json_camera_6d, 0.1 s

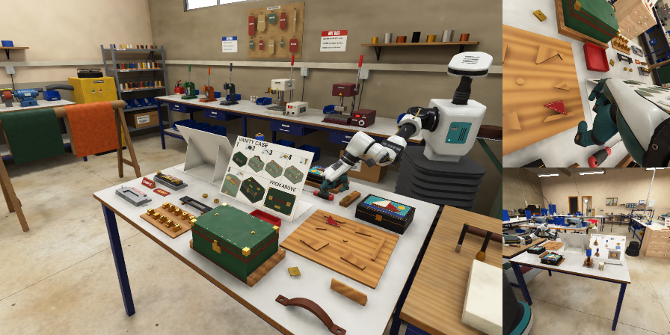R 327 104 1106, 10 86 50, -98 18 -11, 28, tips 16 17 107, 16 77 107, 7 44 74, -10 40 66, -21 39 60. Base. Camera 1457, 0 -93 -37
{"arm": {"position": [0.327, 0.104, 1.106], "rotation": [0.188, 0.472, -0.861, -0.977, 0.183, -0.113], "gripper": 0.028, "thumb": [0.016, 0.017, 0.107], "index": [0.016, 0.077, 0.107], "middle": [0.007, 0.044, 0.074], "ring": [-0.010, 0.040, 0.066], "little": [-0.021, 0.039, 0.060]}, "base": [0.000, 0.000, 0.000]}

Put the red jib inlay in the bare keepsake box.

{"arm": {"position": [0.327, 0.104, 1.106], "rotation": [0.188, 0.471, -0.862, -0.977, 0.182, -0.114], "gripper": 0.028, "thumb": [0.015, 0.017, 0.106], "index": [0.016, 0.077, 0.108], "middle": [0.007, 0.044, 0.074], "ring": [-0.010, 0.041, 0.066], "little": [-0.021, 0.039, 0.059]}, "base": [-0.015, -0.029, 0.045]}
